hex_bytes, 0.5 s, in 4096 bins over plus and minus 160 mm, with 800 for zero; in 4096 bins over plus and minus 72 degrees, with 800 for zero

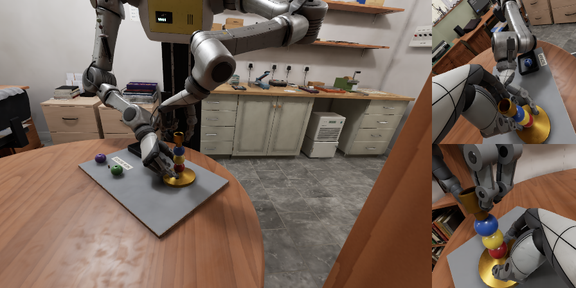R -103 349 527, 75 66 -4, -8 3 -100, 27, tips 14 20 134, 17 80 136, 7 47 79, -11 44 70. L -95 231 525, 2 100 0, 96 -2 -27, 35, tips 14 -25 134, 26 -76 135, 7 -77 135, -11 -44 71. Base. Camera 392, 3 43 90, 100 -6 0

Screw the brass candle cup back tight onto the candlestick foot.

8037FE802800800800C048008008008008008008008008008008008008187F67FF80C8061F4A96800800800800800800800800800800800800800800800
